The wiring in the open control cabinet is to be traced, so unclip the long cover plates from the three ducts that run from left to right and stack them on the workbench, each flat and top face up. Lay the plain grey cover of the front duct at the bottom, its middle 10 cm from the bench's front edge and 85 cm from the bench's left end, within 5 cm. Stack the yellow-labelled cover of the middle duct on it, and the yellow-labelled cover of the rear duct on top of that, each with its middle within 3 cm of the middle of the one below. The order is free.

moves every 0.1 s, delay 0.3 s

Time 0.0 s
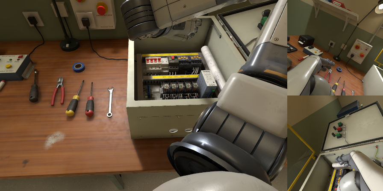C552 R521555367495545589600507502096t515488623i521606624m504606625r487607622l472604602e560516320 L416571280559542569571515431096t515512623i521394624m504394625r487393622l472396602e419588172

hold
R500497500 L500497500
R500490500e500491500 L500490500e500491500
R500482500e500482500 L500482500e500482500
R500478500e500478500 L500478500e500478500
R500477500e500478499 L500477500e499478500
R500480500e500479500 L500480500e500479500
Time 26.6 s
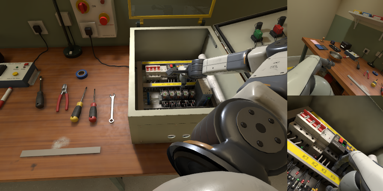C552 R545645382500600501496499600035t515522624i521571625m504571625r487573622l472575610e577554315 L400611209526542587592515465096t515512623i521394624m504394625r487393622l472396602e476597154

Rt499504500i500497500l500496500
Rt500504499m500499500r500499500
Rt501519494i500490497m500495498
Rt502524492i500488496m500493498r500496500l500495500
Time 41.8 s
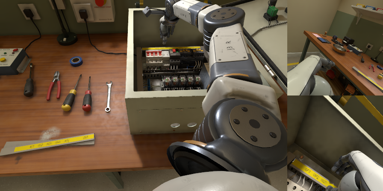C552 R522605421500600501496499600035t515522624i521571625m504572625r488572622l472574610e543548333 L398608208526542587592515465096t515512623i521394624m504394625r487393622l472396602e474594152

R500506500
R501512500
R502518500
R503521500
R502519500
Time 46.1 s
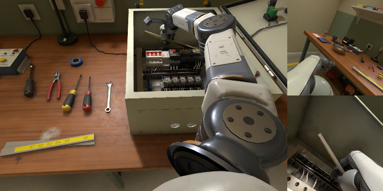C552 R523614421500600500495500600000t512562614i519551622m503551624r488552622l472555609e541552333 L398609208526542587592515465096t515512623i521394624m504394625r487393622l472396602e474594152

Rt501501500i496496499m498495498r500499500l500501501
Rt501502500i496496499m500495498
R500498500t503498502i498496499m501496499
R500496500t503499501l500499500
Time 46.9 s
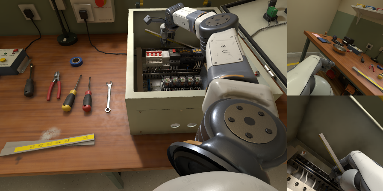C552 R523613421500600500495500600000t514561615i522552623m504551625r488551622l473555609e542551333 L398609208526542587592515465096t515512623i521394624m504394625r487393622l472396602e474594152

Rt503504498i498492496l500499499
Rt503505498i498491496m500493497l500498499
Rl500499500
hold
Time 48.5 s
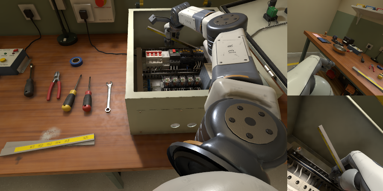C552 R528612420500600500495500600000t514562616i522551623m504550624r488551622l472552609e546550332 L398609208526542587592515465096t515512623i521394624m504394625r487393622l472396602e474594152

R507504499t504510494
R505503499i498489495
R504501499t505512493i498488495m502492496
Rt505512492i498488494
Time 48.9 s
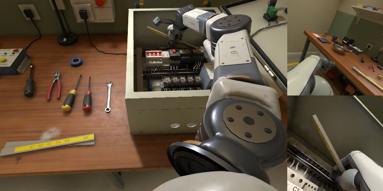C552 R532614420500600500495500600000t514562615i522550623m503550624r488551622l472552609e548551331 L398609208526542587592515465096t515512623i521394624m504394625r487393622l472396602e474594152

Rt505513491i497488494m501491495
R500501500t503514491
Rt503514490l501499499
R500500500i497488494
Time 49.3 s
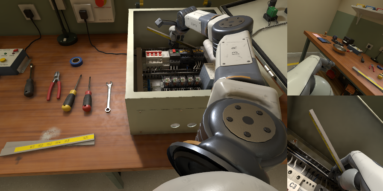C552 R534615419500600500495500600000t516562616i524549623m505550625r488551622l472552609e549551331 L398609208526542587592515465096t515512623i521394624m504394625r487393622l472396602e474594152

R500499500500500499500t505511492i497489494r500497500
R500499500500500498500t504504498i498493497m502495498
R500500500500500496500t505500500i500495498m502496498l500501500
R501500500500500495500r500502500
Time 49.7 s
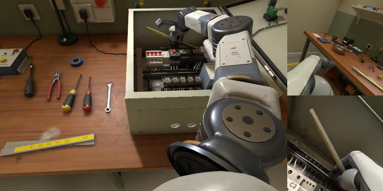C552 R534615419500600500495500600000t514563615i522549623m503548624r488551622l473552609e549551331 L398609208526542587592515465096t515512623i521394624m504394625r487393622l472396602e474594152

R501499500501499493500
R501499501501499492500t503502500
R500499500500499492500i499494498
R500499500500498493500t503503499
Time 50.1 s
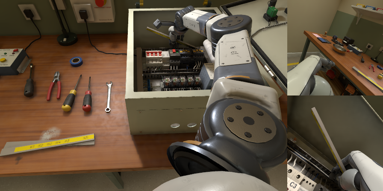C552 R534615419505600500495500600000t514562615i521549622m504549624r488548622l473552608e548551331 L398609208526542587592515465096t515512623i521394624m504394625r487393622l472396602e474594152

R501498500501498493500m501495497r500497500l500501500
R501498500501498492500t503501500i498494498m500496498
R501498499501497492500i498494497
R501498499501497493500
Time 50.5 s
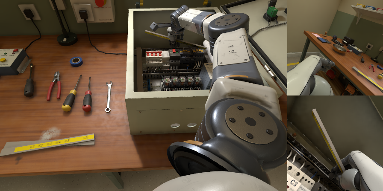C552 R535615419516599501493500600000t514562616i522550623m504549624r488551622l473553608e547550332 L398609208526542587592515465096t515512623i521394624m504394625r487393622l472396602e474594152

R502498500501497493500m501496498
R501498500500498494500
R500499500500499496500
R500499499500499498500
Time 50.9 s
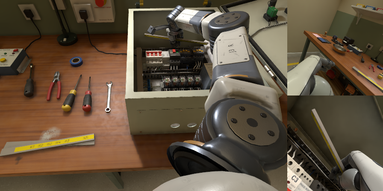C552 R536614419528596504489499599000t514562616i522550623m503548624r488548622l473554609e547549332 L398609208526542587592515465096t515512623i521394624m504394625r487393622l472396602e474594152

hold
R500500500
hold
hold
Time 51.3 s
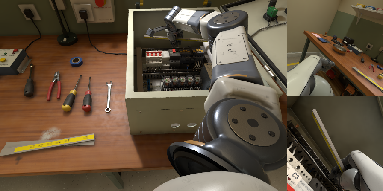C552 R536613419534594505487500599000t514562616i522550623m503548624r488548622l473554609e547549332 L398609208526542587592515465096t515512623i521394624m504394625r487393622l472396602e474594152

R499497499
R499493498
R498488497500499499500
R497483496
R496476495500499499500
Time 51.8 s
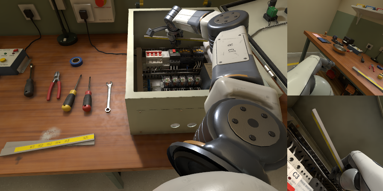C552 R536613419534594505487500599000t514562616i522550623m503548624r488548622l473554609e547549332 L398609208526542587592515465096t515512623i521394624m504394625r487393622l472396602e474594152

R496471493500499499500
R495467491499499499500l500501500
R495464490498499499500t504504498i498493497m501495497
R495463489t504508495i498490496m501494497
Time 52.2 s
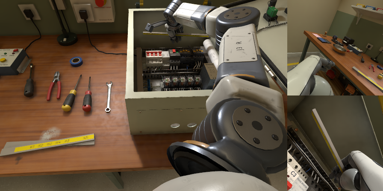C552 R535606417535594505485500599000t514562616i522550623m503548624r488548622l473554609e550546331 L398609208526542587592515465096t515512623i521394624m504394625r487393622l472396602e474594152

R496463489497500500500t505512492i498488494m501492496r500503500
R497463488496500500500t506516489i498485492m502491495r500500499
R496464487496500500500t508519486i499483491m502490495r500499500
R493466486497501500500t507515489i499487493m502491495
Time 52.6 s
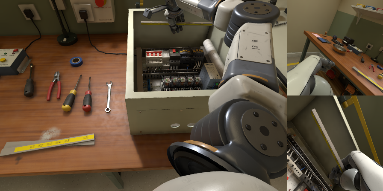C552 R533590412536593504483502599000t513562616i521550623m503548624r488548622l473555609e555543329 L398609208526542587592515465096t515512623i521394624m504394625r487393622l472396602e474594152

R490471486497501500500t504518486i497486493m499489494e496489501
R486475485496501500500t504521482i496484491m499489493l500499500e494488501
R482481484496501500500t505518485i496485492m500490494e493490501
R476487482497501500500t504512491i498488494m500493496
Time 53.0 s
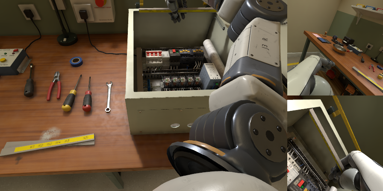C552 R531575407535594500484506598000t517563615i523548622m506548624r488548622l473555609e556540328 L398609208526542587592515465096t515512623i521394624m504394625r487393622l472396602e474594152

R473493480497501500500t504505497i498493497m501495498
R470497479497501501500t504499501i499496499m501497499l500501500
R468499480497501501500t505504498i500493497m501496498
R467499480497501500500t504502499i499494497m501496498r500504500
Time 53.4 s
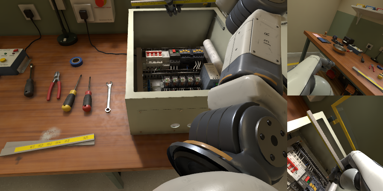C552 R525567400535593495484511598000t514564614i522547622m504547623r488547622l473554609e553535329 L398609208526542587592515465096t515512623i521394624m504394625r487393622l472396602e474594152

R467499479497501500500i499494497
R467499478497501501500t504504498i499493497
R467500478497501501500t504506496i499492496m501495497
R467499479497501501500t504508495i498491496
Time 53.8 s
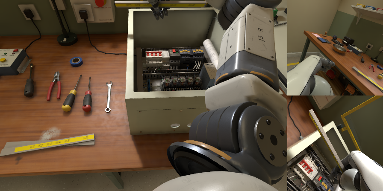C552 R510565390535593491486515598000t513563615i521548622m504547624r488548622l473555609e548533330 L398609208526542587592515465096t515512623i521394624m504394625r487393622l472396602e474594152

R467499479497501501500t504510494i498489495m501494497r500496500e479490502
R468500479497501500500m501494497
R468501478497501500500t505509494i499490495
R469503477497501501500t504502499i499494497m500496498
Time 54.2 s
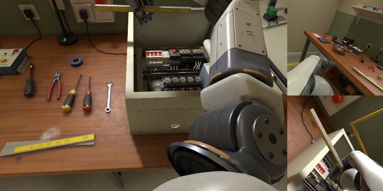C552 R495565380534593486487519597000t514564615i521548622m504547623r488551622l473555609e540531332 L398609208526542587592515465096t515512623i521394624m504394625r487393622l472396602e474594152

R469504477498501501500t503499501i500495498m500497499
R470505476498501501500
R471507475498502501500
R473509475
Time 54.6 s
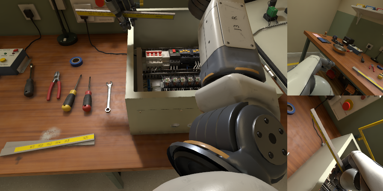C552 R482565370534592482488523597000t514564615i521548622m504547623r488547622l473555609e531528332 L398609208526542587592515465096t515512623i521394624m504394625r487393622l472396602e474594152

R472509474499502500500e478494496
R473509473499502500500e477490494
R473509473499502500500
R473510474499502501500
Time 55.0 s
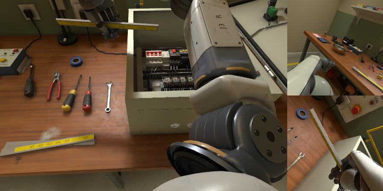C552 R469568359533592479490525596000t514563615i522548623m504546624r488547622l473555609e521527332 L398609208526542587592515465096t515512623i521394624m504394625r487393622l472396602e474594152

R473510475499502501500e475495492
R473510474498502501500e474494490
R473509474t504503499i498494497m501497498
R473510473499502500500t503501500i498495498
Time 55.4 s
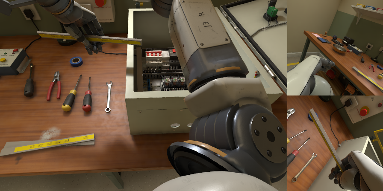C552 R457572348532592477494526596000t514563615i522548623m504546624r488547622l473555609e511525330 L398608208526542587592515465096t515512623i521394624m504394625r487393622l472396602e474594152

R473510473499502500500
R473510474499502501500
R473511474499502501500
R474511474499502501500
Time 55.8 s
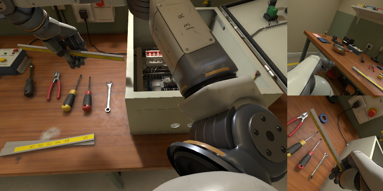C552 R445576336531591474496528596000t514563615i521548623m504546623r488547622l473555609e499524325 L398608208526542587592515465096t515512623i521394624m504394625r487393622l472396602e474594152

R475512475499502501500i499494497
R478515479499503501500
R481520482498503500500
R486524486498503500500
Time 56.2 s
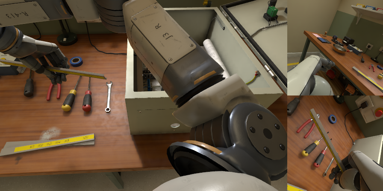C552 R434581325530591472499530596000t514563615i521549623m504546623r488547622l473555609e487527319 L398608208526542587592515465096t515512623i521394624m504394625r487393622l472396602e474594152

R489528489498503501500
R492533493498504501500
R495535497498504501500
R497534498498504501500
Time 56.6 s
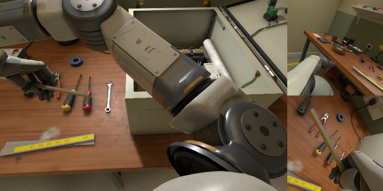C552 R425589316528591469503532595000t514563615i522548623m504546623r488547622l473555609e478532313 L398608208526542587592515465096t515512623i521394624m504394625r487393622l472396602e474594152

R497531498498504501500
R498526498499503501500
R498520499499502501500
R499514500
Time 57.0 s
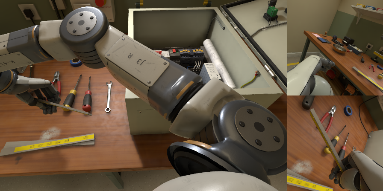C552 R422604314525590464509535593000t514563615i522548623m504546623r488547622l473555609e475541311 L398608208526542587592515465096t515512623i521394624m504394625r487393622l472396602e474594152

R499508500500501501500
R500504500
hold
hold
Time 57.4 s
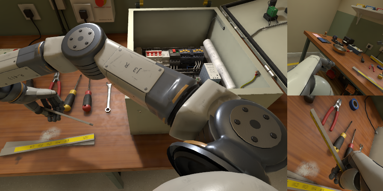C552 R421613314523589461511537592000t514563615i522548623m504546623r488547622l473555609e474547310 L398608208526542587592515465096t515512623i521394624m504394625r487393622l472396602e474594152

hold
R500500500499500500500
R500500500498500501500
R500500499496501502500
R500500499494501502500
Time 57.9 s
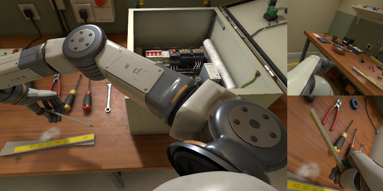C552 R421614314522590461512537592000t514563615i522548623m504546623r488547622l473555609e474547311 L398608208526542587592515465096t515512623i521394624m504394625r487393622l472396602e474594152

R500500500492500503500
R500501500490500504500
R500501499488501505500
R499501499487501505500
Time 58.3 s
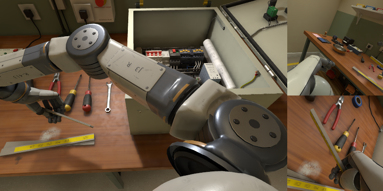C552 R421614313520588456512542590000t514563615i522548623m504546623r488547622l473555609e475547312 L398608208526542587592515465096t515512623i521394624m504394625r487393622l472396602e474594152

R500501500486501506500
R500501500486501506500
R500500500487501506500
R500500500487501506500
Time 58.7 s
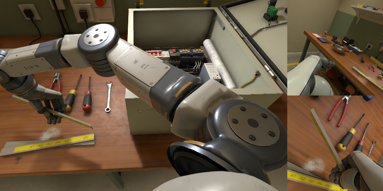C552 R420614313514580442509558581000t514563615i522548623m504546623r488547622l473555609e479549316 L398608208526542587592515465096t515512623i521394624m504394625r487393622l472396602e474594152

R500501500487501505500
R500501500487502505500
R500501499487501506500
R500501500487501506500
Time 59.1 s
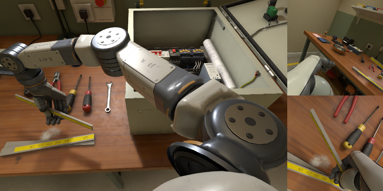C552 R420613312506567426503574568000t514563615i522548623m504546623r488547622l473555609e483553319 L398608208526542587592515465096t515512623i521394624m504394625r487393622l472396602e474594152

R500501500488501505500
R501501500489501505500
R501500500491501504500
R500500500493501503500t504502499
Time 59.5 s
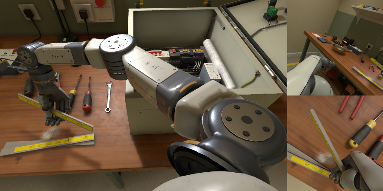C552 R420613311500552415497585552000t514563615i522548623m504546623r488547622l473555609e486557321 L398608208526542587592515465096t515512623i521394624m504394625r487393622l472396602e474594152

R500500500496500502500i498494497
R500501500497500501500t504503498m501496498
Rt504504498i499493497m501497498r500502500
Rt504505497i499492497r500504500
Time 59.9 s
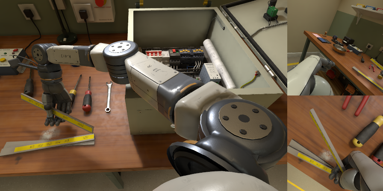C552 R419613311496539408492592539000t514563615i522548623m504546623r488547622l473555609e487561321 L398608208526542587592515465096t515512623i521394624m504394625r487393622l472396602e474594152

Rt504506497m501496498
Rt504509494i498489495m501495497r500502500
Rt505512492i498488494m501494497
Rt505515489i498486492m501493496
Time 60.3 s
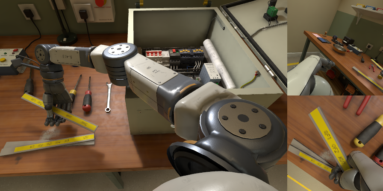C552 R420613311495536407491593537000t514564615i522548623m504546623r488549622l473555609e486561320 L398608208526542587592515465096t515512623i521394624m504394625r487393622l472396602e474594152

Rt505516488i498485492
hold
R501500500501499500500t505519484i498484491m500492496l500499500
R501502501503497499500t506520483i498483490
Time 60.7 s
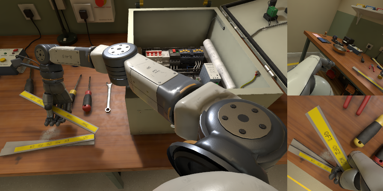C552 R420613311495537407491593537000t515565615i522548622m505545622r488551622l473555609e486561320 L398608208526542587592515465096t515512623i521394624m504394625r487393622l472396602e474594152

R502503502504496497500
R502503501505495496500l500499500
R503505502507494496500
R503506503508493496500l500499500
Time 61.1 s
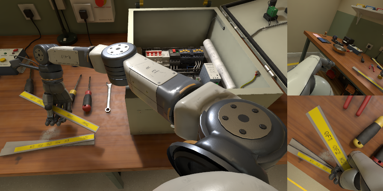C552 R423610315498539408491592539000t516565615i522547622m505545622r488551622l473554609e489557323 L401605211527542587592515464096t515512623i521394624m504394625r487393622l472396602e477590155

R504506503509493496500l500499500
R504505503509493496500
R504506503509492496500l500499500
R503506503509492497500l500499500
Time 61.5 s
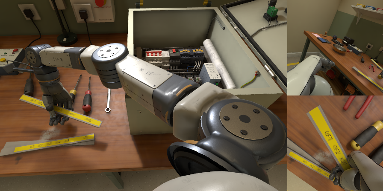C552 R422616313509548413493587548000t516565615i521547622m505543621r488551622l473554609e482560317 L398608208526542587592515465096t515512623i521394624m504394625r487393622l472396602e474594152

R503506503509492497500
R504506503509492497500l500499500
R503507503509492498500l500499500
R503508502509492499500l501498500
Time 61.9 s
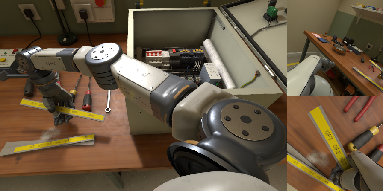C552 R424619315521559422491581559000t516565615i521547622m505543621r488551622l473553609e479558315 L398608208526542587592515465096t515512623i521394624m504394625r487393622l472396602e474594152

R502510501509492499500
R502511501509492499500t505520484i498484491r500496500
R501511500508492500500t504514490i498488494m500496499
R501509500507494501500t503508495i498492497m500498500l500499500
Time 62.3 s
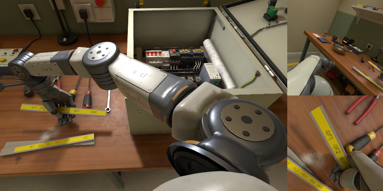C552 R426623316532568434486572568000t516565615i521547622m505543621r488551622l473551609e478558314 L398608208526542587592515465096t515512623i521394624m504394625r487393622l472396602e474594152

R501508500506495501500t502501499i498496498m500501501r500503500l499501500
R500506500504496501500t502499500i499496498
R500504501503497500500i499495498m500502501
Rt503500500
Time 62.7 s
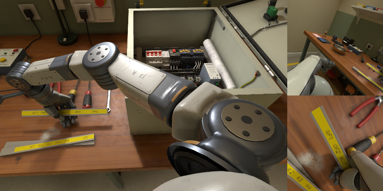C552 R427628317538575446479564574000t515564615i521548623m505543621r488547622l473550609e479558314 L398608208526542587592515465096t515512623i521394624m504394625r487393622l472396602e474594152

Rt502501500m500502501
Rt503502499i498494497
Rt503503499m500501501
Ri499493497
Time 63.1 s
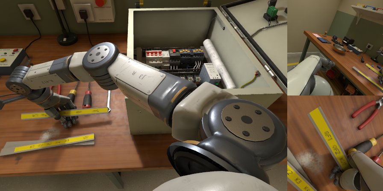C552 R427629317540577450476561576000t515564615i522548623m505542621r487551622l472552609e479558314 L398608208526542587592515465096t515512623i521394624m504394625r487393622l472396602e474594152

R501499499t503498501i499496498m500504502r500501500l500502500
R501498497500499501500t502488505i499500500m500507503r500502500l500503500
R501497497t501471509i500512502m499514503r500509500l501507500
R501497498t500472510i500510503m499515505r500506500l500506500
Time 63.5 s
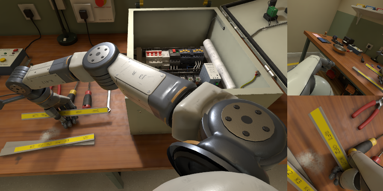C552 R427629317540577450476561576000t514564615i522548623m505542621r487551622l472552609e479558314 L398608208526542587592515465096t515512623i521394624m504394625r487393622l472396602e474594152

R501498498500499500500t500466510i499515503m499517505r500509500l500509500
R500498498500499501500t500472510i500511503m499515507r500502500l500504500
R500498499500499501500t500464511i500518502m498524507r500508500l500509500
R501498498500499501500t499469512i502515503m498520508r500501500l500502500
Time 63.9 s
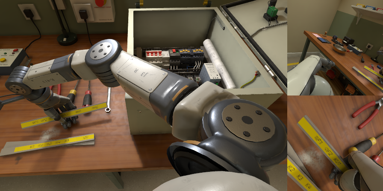C552 R427628316540577451475561575000t515562614i522549622m505542618r487558622l473558609e480557316 L398608208526542587592515465096t515512623i521394624m504394625r487393622l472396602e474594152

R501498498t499461512i503522503m498524508r500508500l500508500
R501498498500499501500t499466512i503518504m498517507r500500499l500499500
R501499498t498458512i502525505m498524508r500508500l500508500
R501499498500499500500t497458511i502525506m498522508
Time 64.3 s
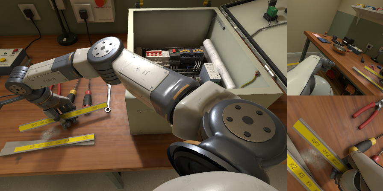C552 R427627315540578452473560575000t515561614i522549619m505544616r487564622l472566609e481556317 L398608208526542587592515465096t515512623i521394624m504394625r487393622l472396602e474594152

R501499499500499500500t497458511i502525506
R501499500500499501500i501515503m499517504
Rm501508502
Rt501499500i499502501m500504501
